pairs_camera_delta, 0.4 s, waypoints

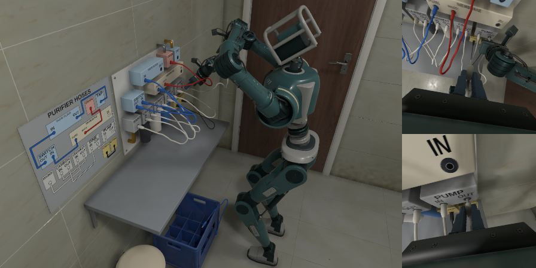R -78 -269 1689, -65 42 63, 40 -52 76, 13. L 74 -338 1446, -45 62 64, 39 -51 77, 13. Base. Camera 1763, 1 -83 -56

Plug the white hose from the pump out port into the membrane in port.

R: position x=-3 y=-1 z=+1 rotation rx=+0.1 ry=-0.1 rz=+0.1 grip=-13 | L: position x=+0 y=+0 z=+0 rotation rx=+0.0 ry=+0.1 rz=-0.1 grip=-13 | base forward=+0 left=+0 turn_left=+0.0
